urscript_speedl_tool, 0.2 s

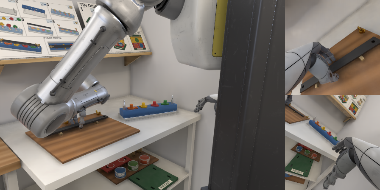R 302 354 965, -20 94 27, -56 -34 76, 104, tips 9 -10 133, 25 112 135, 7 113 135, -11 113 131. L -285 384 937, 0 100 0, 73 0 -69, 42, tips 14 -21 134, 26 -80 135, 7 -80 135, -11 -43 71. Base. Camera 415, 0 25 97, 100 -2 0

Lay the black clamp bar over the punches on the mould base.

speedl(in_tool([0.000, 0.000, 0.000, 0.00, 0.00, 0.00]), a=5) # right
rq_move(0) # right
set_thumb([0.000, 0.000, 0.000]) # right
set_index([0.000, 0.000, 0.000]) # right
set_middle([0.000, 0.000, 0.000]) # right
set_ring([0.000, 0.000, 0.000]) # right
speedl(in_tool([0.000, 0.000, 0.000, 0.00, 0.00, 0.00]), a=5) # left
rq_move(172) # left
set_thumb([0.003, -0.007, 0.000]) # left
set_index([0.000, 0.012, 0.000]) # left
set_middle([0.000, 0.012, 0.000]) # left
set_ring([0.000, 0.000, 0.000]) # left
set_base([0.000, 0.000, 0.00])
